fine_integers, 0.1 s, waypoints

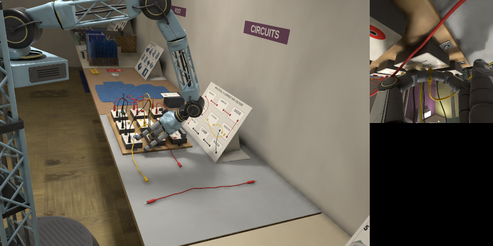R 523 -235 60, -27 68 -68, -93 -37 0, 3, tips 0 -17 159, 30 106 171, 0 10 161, -30 94 176. Base. Camera -431 -1201 712, 72 58 -39, 65 -75 8
52277,-23522,6028,-20958,14225,9076,349,0,-1658,15894,3035,10647,17132,0,1021,16144,-3034,9399,17616,0,0,0

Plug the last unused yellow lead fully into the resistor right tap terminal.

52211,-23408,5500,-21043,14299,8972,0,0,127,14780,3034,10816,17048,0,-1789,14142,-3034,9358,17635,-12,-5,-5
